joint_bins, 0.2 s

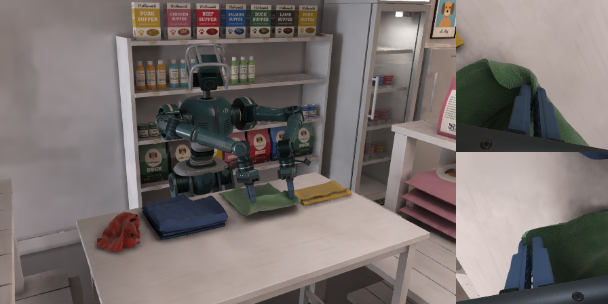R joints 102 13 -112 60 -82 62 -44, 654 -79 1018, 35 7 -94, -94 -1 -35, 4. L joints 99 22 -111 71 -91 62 -84, 633 127 988, 35 -2 -93, 65 -71 27, 6. Torso joints 432. Base. Camera 1919 -830 1723, -84 43 -33, 45 89 1

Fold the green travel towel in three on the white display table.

123 123 129 114 128 126 121 14 124 124 128 118 127 125 123 16 128 128 128 128
